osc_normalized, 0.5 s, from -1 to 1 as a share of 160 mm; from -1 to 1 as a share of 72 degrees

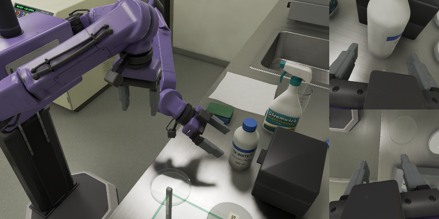R 543 -41 284, 0 0 -100, 96 27 0, 61. L 704 145 81, 85 15 -51, 17 -99 0, 94. Camera 851 -455 708, -38 66 -65, 86 50 0

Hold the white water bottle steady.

[0.001, -0.001, -0.003, 0.000, -0.001, -0.670, -0.30, 0.289, 0.058, -0.058, 0.000, 0.000, 0.000, -1.00]
